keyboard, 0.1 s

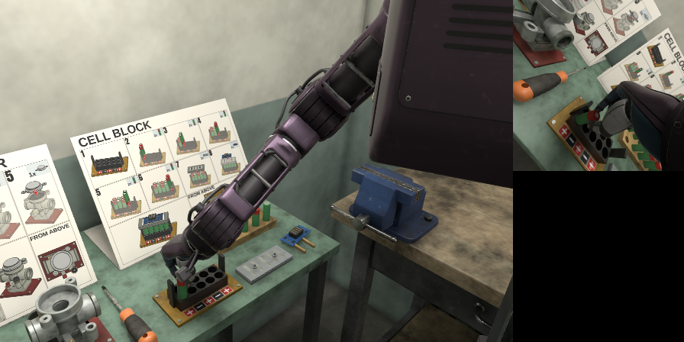R -129 543 595, 5 99 13, -81 -4 59, 6, tips 12 25 105, 13 50 106, 6 37 57, -8 35 51, -18 34 45. Camera 1415, 1 47 89, 100 -2 0

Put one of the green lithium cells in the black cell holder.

> r1 x1 thumb 0 -3 0 index 0 3 0
